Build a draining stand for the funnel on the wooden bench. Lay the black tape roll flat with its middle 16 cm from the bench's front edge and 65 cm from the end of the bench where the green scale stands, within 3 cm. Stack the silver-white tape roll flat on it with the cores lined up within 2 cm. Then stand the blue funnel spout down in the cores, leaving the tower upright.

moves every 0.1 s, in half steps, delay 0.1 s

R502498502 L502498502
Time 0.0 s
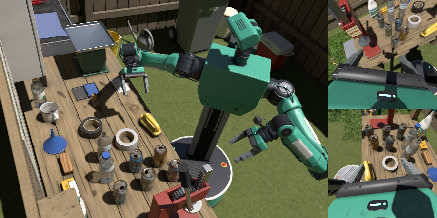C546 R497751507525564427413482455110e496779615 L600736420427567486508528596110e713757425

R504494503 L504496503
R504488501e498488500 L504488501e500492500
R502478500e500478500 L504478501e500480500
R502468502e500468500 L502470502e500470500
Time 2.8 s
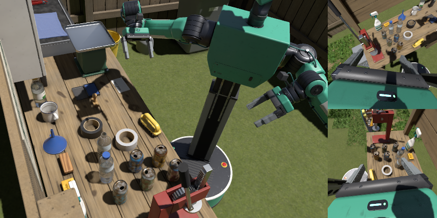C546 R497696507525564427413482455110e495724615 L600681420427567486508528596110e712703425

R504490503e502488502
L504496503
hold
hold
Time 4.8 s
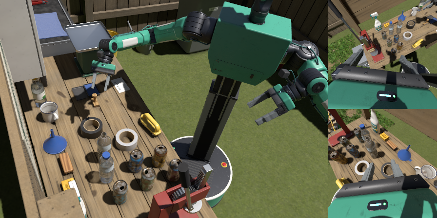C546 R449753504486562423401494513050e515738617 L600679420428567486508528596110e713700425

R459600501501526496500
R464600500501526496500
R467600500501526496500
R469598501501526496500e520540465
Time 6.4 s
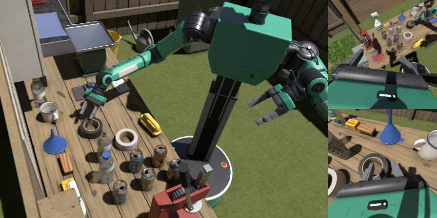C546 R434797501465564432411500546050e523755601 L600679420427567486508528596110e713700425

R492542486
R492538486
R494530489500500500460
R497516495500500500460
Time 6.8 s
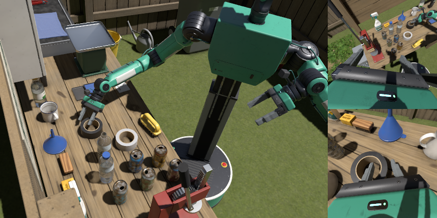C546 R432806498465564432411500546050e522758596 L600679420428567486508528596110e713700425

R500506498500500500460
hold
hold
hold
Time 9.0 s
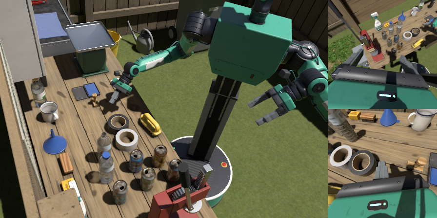C546 R463794527456564437418500557000e563753617 L600679420427567486508528596110e713700425

hold
R505500497500500500540
R509504481500500500540
R514508466500498500537
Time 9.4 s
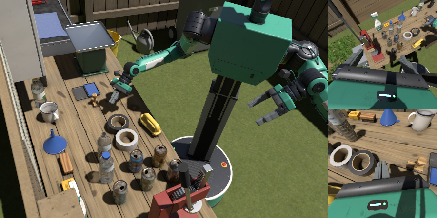C546 R464794527456564437418500557013e563753616 L600679420427567486508528596110e713700425

R516510456e517536448
R517514452e526544435
R517522452502498500500e516536444
R511530459e503524458
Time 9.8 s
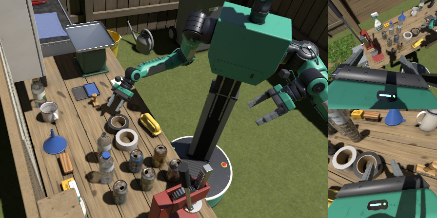C546 R467797518457564437417500556050e567760607 L600679420427567486508528596110e713700425

R499538471e495516469
R491540482e490512478
R490536488e489510482
R494528491500500500460e490508486
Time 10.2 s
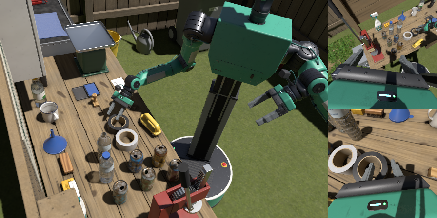C546 R467805510457565437417500556050e566764599 L600679420427567486507528596110e713700425

R497514495500500500460
R500504502500500500460
R502500502500500500474
hold
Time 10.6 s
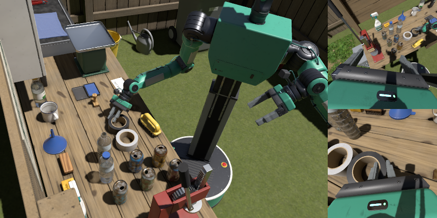C546 R466809508457565437417500556023e565765598 L600679420427567486508528596110e713700425

hold
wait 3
R498482510
R496464524500502498500
R503464549
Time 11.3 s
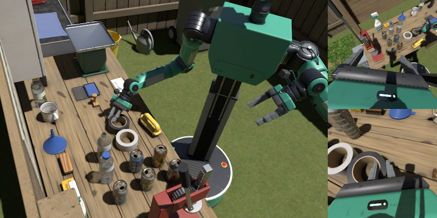C546 R466808509457565437417499556023e565765598 L600679420427567486508528596110e713700425

R515476576498504500500
R521488589498506500500e538460560
R521496585500508500500e537460553
R517500566e530468540
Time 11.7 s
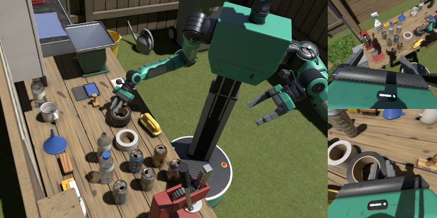C546 R468802524456565438419500558023e571758608 L600679420427567486508528596110e713700425

R511500543498502500500e518478524 L500500500
R504500521498502500500e508490512
hold
R502498502
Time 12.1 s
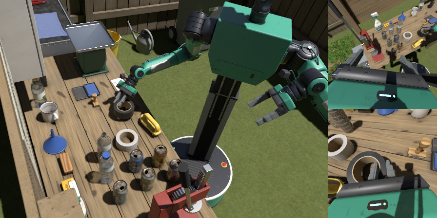C546 R471803534454565439420500561023e575753615 L600679420427567486507528596110e713700425

hold
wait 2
R502498502
R502496502
hold
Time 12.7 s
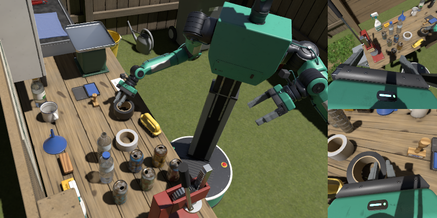C546 R471803534454565440421500561023e575753615 L600679420427567486508528596110e713700425

hold
R502498502
hold
R500504502
R498516502
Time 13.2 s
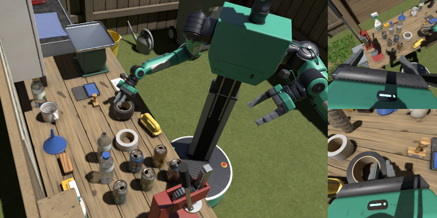C546 R471803534454565440421500561023e575753615 L600679420427567486508528596110e713700425

R496522499
R496522499500498500500
R498516502
R502510502
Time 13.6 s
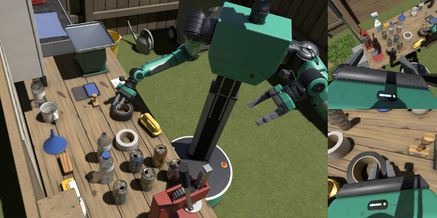C546 R470808534454565439420500560023e574754614 L600679420427567486508528596110e713700425

R502504502500500500528
hold
hold
hold
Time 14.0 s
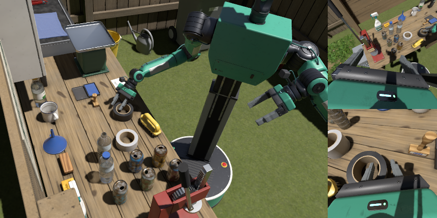C546 R470809534454565439420499560051e574754614 L600679420427567486508528596110e713700425

hold
hold
R505480507
R510460510
R515448507500498500500
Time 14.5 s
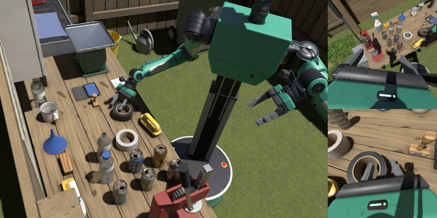C546 R470807534454565439420500560051e574754614 L600679420427567486508528596110e713700425

R517444495500496500500
R520458459500494500500e497508491
R520476424502492498500e488528467
R521484406502490498500
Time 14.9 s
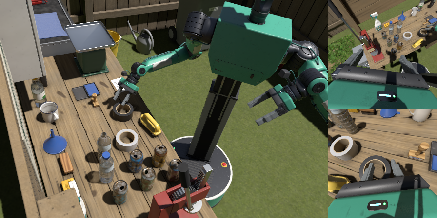C546 R474797531456565438418499558051e576753615 L600679420427567486507528596110e713700425

R522486400502490498500
R522486400502490498500e495556412
R519486402502488498500e494552406
R519492402502488498500e495546402
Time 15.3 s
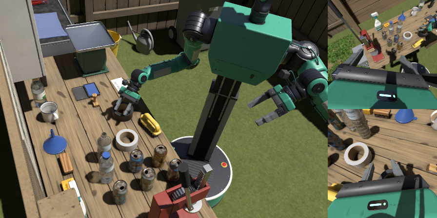C546 R478794509461567437414499552051e573763601 L600679420428567486508528596110e713700425

R518500410502490498500e497538402
R510508433502492498500e494524432
R503516458500494498500e486512465
R501512482
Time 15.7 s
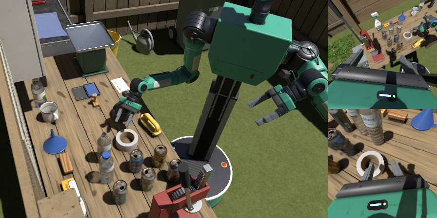C546 R481794490467569435411499545051e572771582 L600679420427567486507528596110e713700425

R500504498500498500500
hold
hold
R501514496
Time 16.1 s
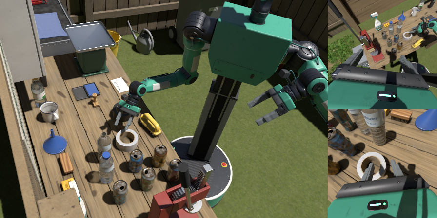C546 R481796487469569435410500543051e571771580 L600679420427567486508528596110e713700425

R498532489
R497540485
R495542485500500498500
R494538487
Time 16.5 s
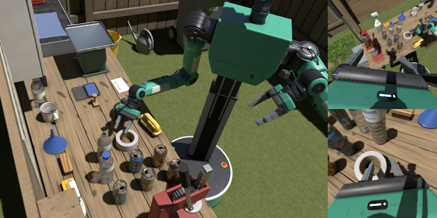C546 R481802485469569435410500543051e571772578 L600679420427567486507528596110e713700425

R495530491500500500460
R497518495500500500460
R500506498500502500460
R500500500500502500475
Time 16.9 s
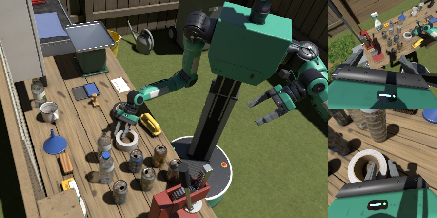C546 R480809482469570435410500543025e570773576 L600679420427567486508528596110e713700425

R502500502500500500500
hold
hold
R500500502
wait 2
R500478502e493500503
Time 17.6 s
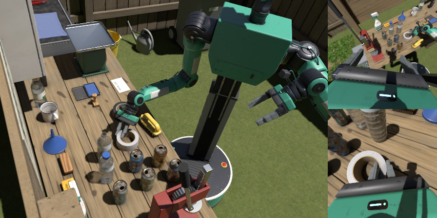C546 R480809482469570435410500543022e571773575 L600679420427567486507528596110e713700425

R499454504e494500501
R499430506498502500500e494500497
R499418518498506500500e498500500
R493436554500512500500e509494520
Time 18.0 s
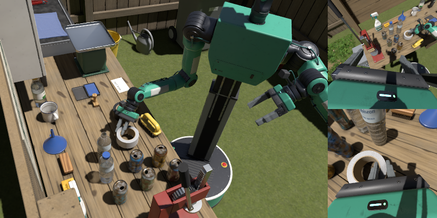C546 R480798483468570436410500545022e570773576 L600679420427567486508528596110e713700425

R486464589500516500500
R485480607498518500500
R484486613498520500500
R482488613500522500500e534476549
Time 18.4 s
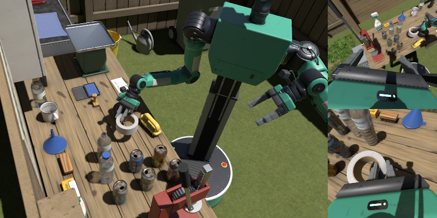C546 R477791499462570439416500554022e575770583 L600679420427567486508528596110e713700425

R482490611500522500500e530476548
R485492609500520500500e531476542
R486496603500520500500e530476536
R488506581500518500500
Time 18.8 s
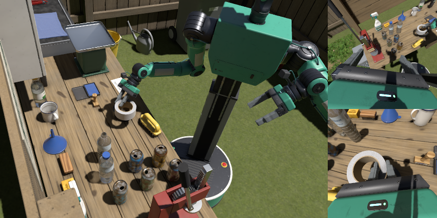C546 R474789524452570446425500567022e582764594 L600679420427567486508528596110e713700425

R493514554500512500500
R498510524500506500500
hold
R500498502
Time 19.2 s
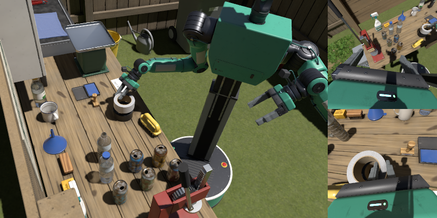C546 R472791536447570451432500573022e587762597 L600679420427567486508528596110e713700425

hold
hold
hold
R498510500498500500500
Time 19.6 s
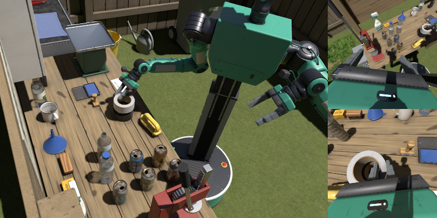C546 R472791536447570452432500573022e587762597 L600679420427567486508528596110e713700425

R496520499
R498524500
R500520502
R500514502498502500500
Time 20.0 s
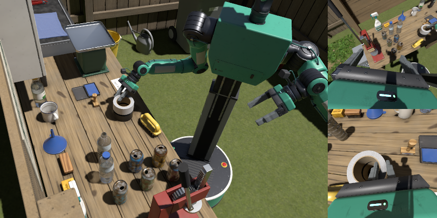C546 R471795536447570451432500573022e587762596 L600679420427567486508528596110e713700425

R502506502500500500528
R502502502500500500500
hold
hold
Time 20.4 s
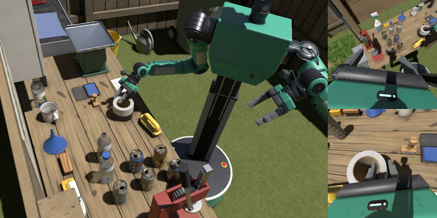C546 R471797536447569451433500574050e587762595 L600679420427567486507528596110e713700425

hold
hold
hold
R505478505500498500500
R509458508500496500525
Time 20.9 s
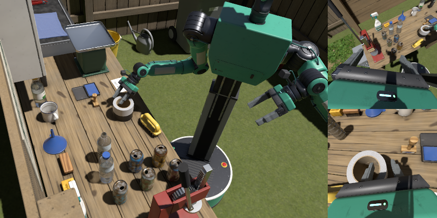C546 R471797536447570451432500574050e587762595 L600679420427567486507528596110e713700425

R503446505498494502500e488490524
R491446494498492502500e469496525
R463466469498488502500e432512508
R433488441496484501500e400524492
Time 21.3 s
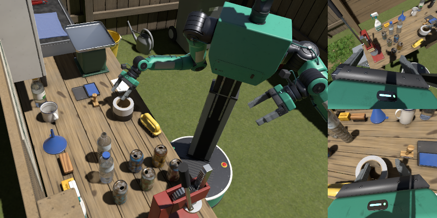C546 R470786535449569448429500570075e584761600 L601679420427567486507528596110e713700425

R419498431496482501500
R417500428496482501500
R419498431495482503500
R421496431495480503500
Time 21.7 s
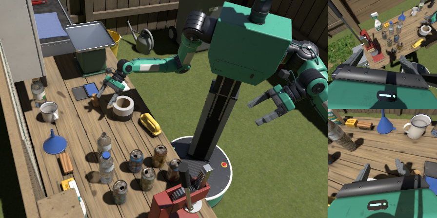C546 R452785519456566439420502560075e560766597 L600679420427567486508528596110e713700425

R423496431495480503500e388498470
R421496431495482503500
R421498431495482503500
R421498431497482504500
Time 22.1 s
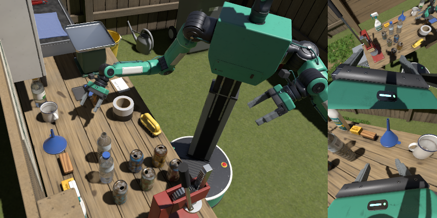C546 R434785504464563431412502547075e536766589 L600679420427567486507528596110e713700425

R421498431497482504500
R421496431495482503500
R422496433495482503500
R426498436495482503500
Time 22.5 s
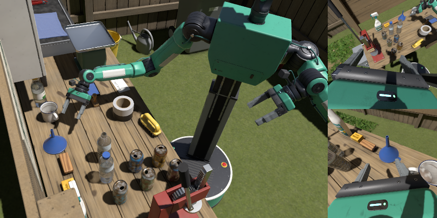C546 R416785488474560424406501534075e514761576 L600679420428567486508528596110e713700425

R438498446498486502500
R454496459498490502500
R474496475500492502500
R488496488
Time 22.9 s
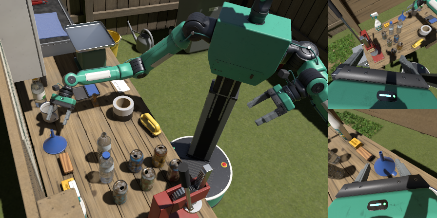C546 R403785476481558421403501524075e498754562 L600679420428567486508528596110e713700425

R497496495
hold
R502498500
hold
R502500498498500500467
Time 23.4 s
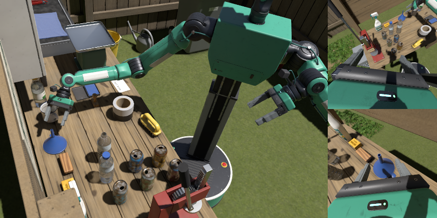C546 R402785475482558421403500523075e496752560 L600679420427567486508528596110e713700425

R504508489
R505516474500500500463
R503522462
R501526460
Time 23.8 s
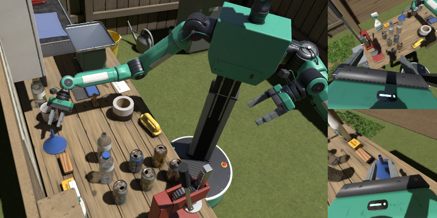C546 R402787472482558420403501523030e496752557 L600679420428567486508528596110e713700425

R500524465
R499518473500500502496
R499508486
R501502496500500500486
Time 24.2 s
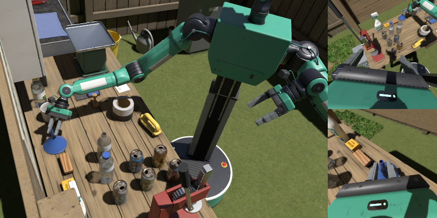C546 R401793464482558420403500522026e495751549 L600679420428567486508528596110e713700425

R502498500
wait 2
R502498500500500500493
R502498500500500500504
R506486503500498502500
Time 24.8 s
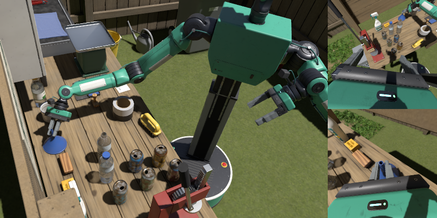C546 R401794463482558420403500522016e494751548 L600679420427567486508528596110e713699425

R507466507501494506500
R512444514502488513500
R521430520503482519500
R531428522502478523500
